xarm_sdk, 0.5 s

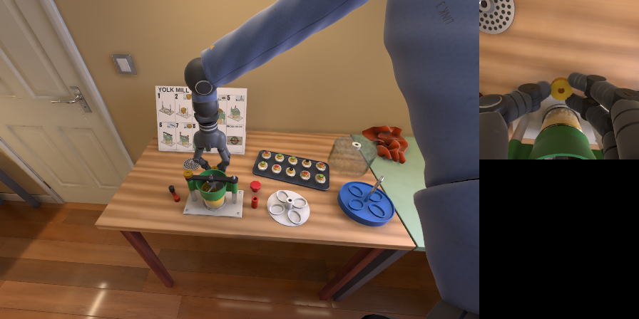R 693 -7 85, 1 0 -100, -19 -98 0, 19, tips 0 -21 177, 15 20 178, -15 19 178. Base. Camera 140 -17 620, 73 -12 -67, -17 -99 0
arm.set_servo_cartesian([693.0, -6.8, 85.1, -179.9, -0.4, -10.8])
arm.set_gripper_position(104)
arm.move_thumb(0.0, -21.3, 176.5)
arm.move_index(15.2, 20.3, 178.0)
arm.move_middle(-15.2, 19.4, 177.8)
base.move(0.0, 0.0, 0.0)

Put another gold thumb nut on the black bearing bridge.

arm.set_servo_cartesian([644.6, -51.9, 174.5, -180.2, -0.3, -13.1])
arm.set_gripper_position(18)
arm.move_thumb(0.0, -11.8, 173.5)
arm.move_index(15.2, 12.8, 176.0)
arm.move_middle(-15.2, 12.9, 175.8)
